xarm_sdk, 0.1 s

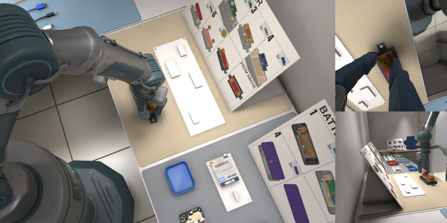R 473 83 54, -7 8 -99, -70 71 10, 35. Camera 380 -287 1033, 14 30 -94, 88 -47 -2
arm.set_servo_cartesian([473.5, 82.9, 53.7, 174.0, 0.6, -135.5])
arm.set_gripper_position(335)

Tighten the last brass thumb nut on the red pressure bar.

arm.set_servo_cartesian([469.2, 76.3, 53.5, 173.7, 0.1, -105.5])
